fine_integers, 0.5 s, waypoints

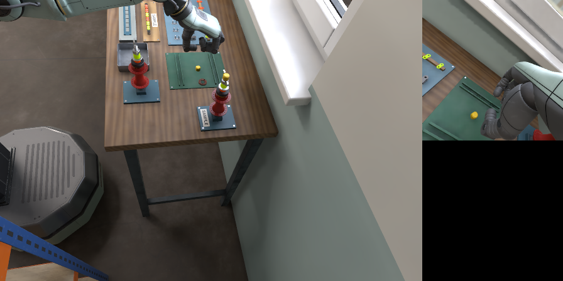R 744 3 870, 2 0 -100, 100 -6 2, 16, tips 22 32 129, 23 82 130, 8 52 89, -14 49 80. Base. Camera 529 -667 1467, 23 48 -85, 96 -24 13
74360,303,86997,22768,21389,193,1593,2195,3231,12892,2282,8220,13037,793,5248,8936,-1357,4857,8029,0,0,0

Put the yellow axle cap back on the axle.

74159,262,82117,22566,21351,485,94,2301,4437,12395,2512,6593,12446,794,5239,8625,-1357,4857,7729,-24,0,0
